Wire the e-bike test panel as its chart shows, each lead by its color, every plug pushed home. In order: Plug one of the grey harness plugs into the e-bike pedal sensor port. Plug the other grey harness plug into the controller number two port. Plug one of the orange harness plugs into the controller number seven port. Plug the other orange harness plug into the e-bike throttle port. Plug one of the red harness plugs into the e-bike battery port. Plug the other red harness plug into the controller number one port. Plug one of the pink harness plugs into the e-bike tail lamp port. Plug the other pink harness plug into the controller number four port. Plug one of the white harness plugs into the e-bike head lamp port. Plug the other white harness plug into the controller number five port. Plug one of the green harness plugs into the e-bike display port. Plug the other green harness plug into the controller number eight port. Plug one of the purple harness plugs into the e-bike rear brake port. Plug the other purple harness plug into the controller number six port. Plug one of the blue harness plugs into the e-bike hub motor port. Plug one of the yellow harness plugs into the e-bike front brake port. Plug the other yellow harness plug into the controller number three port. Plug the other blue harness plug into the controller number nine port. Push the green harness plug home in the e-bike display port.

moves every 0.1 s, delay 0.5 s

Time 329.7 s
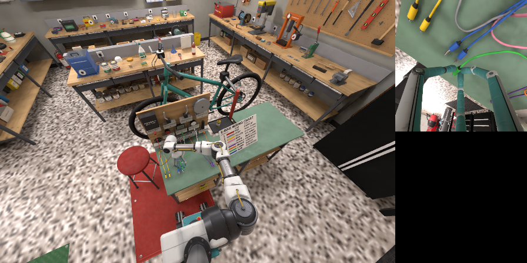C553 R469768358522594474565506576005t500481698i504501699m496501700e538687357

R539468530509443510500
R537476535510443508500
R531488540512443505500t500514495i479489489m522489489e558483478
R525500545514443503500t500511497i482491492m519491492e552488477
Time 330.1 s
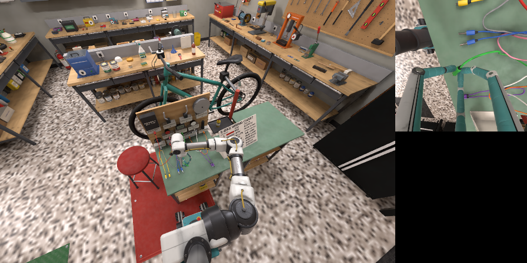C553 R478753360513598488513510599005t500481698i504501699m496501700e560677358

R517513549516443500500t500512497i481490491m520490491
R511523552517444498500t500511497i482490491m519491491
R503532552519445496500t500513496i480489490m521489489
R495536551521446494500t500515495i477488488m524488488
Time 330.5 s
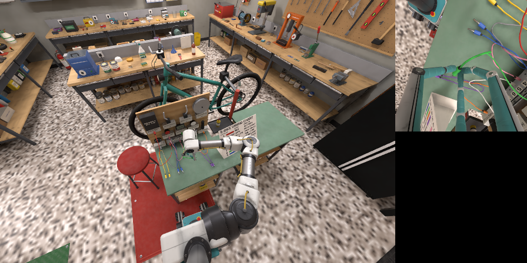C553 R490742371502600505448497585005t500481698i504501699m496501700e579671353

R485541545521449492500t500517495i475486487m526487487e508511493
R476543541521454491500e499513498
R468546538517465492500e488515503
R464546537512476494500
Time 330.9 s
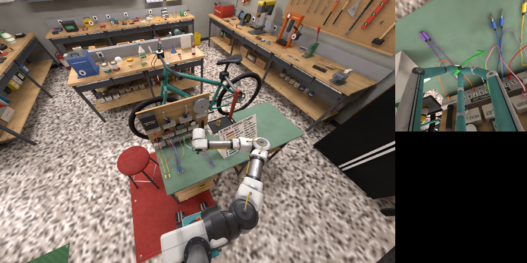C553 R496745389492597521407485534005t500481698i504502700m496501700e586672349

R464540540507486497500
R468534542
R475525545502497500500
R484519545
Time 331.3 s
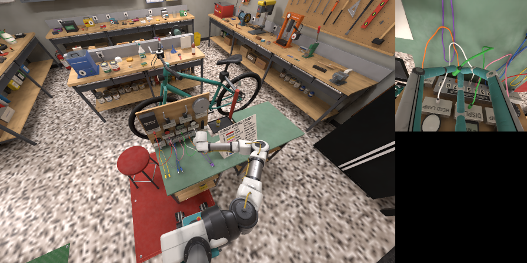C553 R490758405483591537404493474005t500481698i504501700m496501700e582677350

R499514539
R512512531
R520515522t500514496i478488489m522488489
R519517517t500511497i482490491m519490491
